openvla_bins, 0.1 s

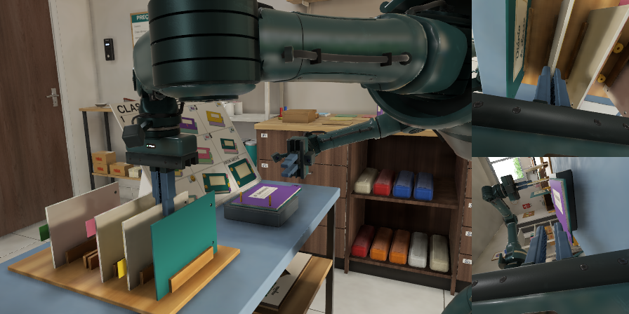R 132 32 1005, -45 32 -83, 8 94 32, 14. L -117 82 635, 3 98 21, -89 -8 46, 3. Base. Camera 322, -3 -98 -22

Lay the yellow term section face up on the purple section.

128 127 127 128 128 128 125 128 126 127 128 128 128 0 128 128 128
